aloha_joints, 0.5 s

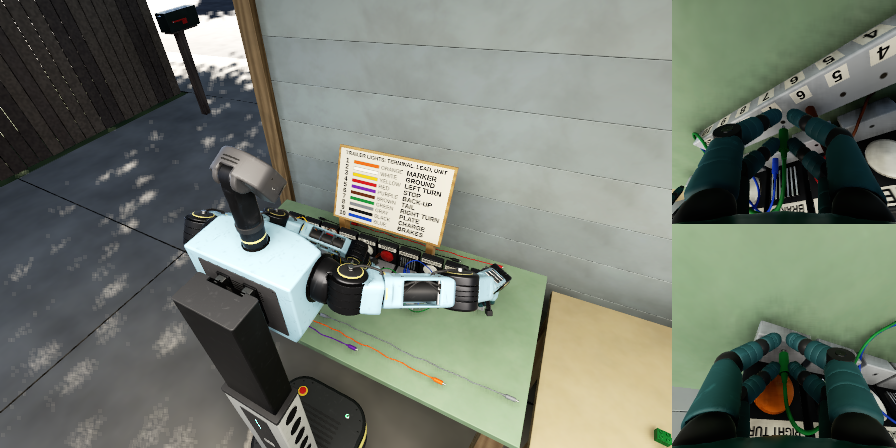R joints 71 57 -114 50 -51 40 42, 531 -492 58, 28 16 -95, -41 91 3, 4, tips 19 -10 131, 19 10 131, -19 11 131, -19 -11 131. L joints 59 -3 -98 71 -135 65 143, 443 -121 67, 30 -14 -95, 54 84 5, 4, tips 19 10 131, 19 -10 131, -19 -11 131, -19 11 131. Torso joints 820. Base. Camera -353 -510 1154, 62 42 -66, 49 -87 -9
[1.035, -0.059, -1.715, 1.236, -2.358, 1.135, 2.499, 0.04, 0.019, 0.010, 0.131, 0.019, -0.010, 0.131, -0.019, -0.011, 0.131, -0.019, 0.011, 0.131, 1.240, 0.995, -1.990, 0.878, -0.896, 0.695, 0.732, 0.03, 0.019, -0.010, 0.131, 0.019, 0.010, 0.131, -0.019, 0.011, 0.131, -0.019, -0.011, 0.131, 0.820, 0.000, 0.000, 0.000]

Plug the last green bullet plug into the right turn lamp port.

[1.035, -0.065, -1.714, 1.225, -2.354, 1.132, 2.493, 0.04, 0.019, 0.011, 0.131, 0.019, -0.010, 0.131, -0.019, 0.025, 0.107, -0.019, -0.025, 0.107, 1.198, 0.955, -1.970, 0.810, -0.865, 0.705, 0.695, 0.03, 0.019, -0.010, 0.131, 0.019, 0.010, 0.131, -0.019, -0.018, 0.114, -0.019, 0.019, 0.113, 0.820, 0.000, 0.000, 0.000]
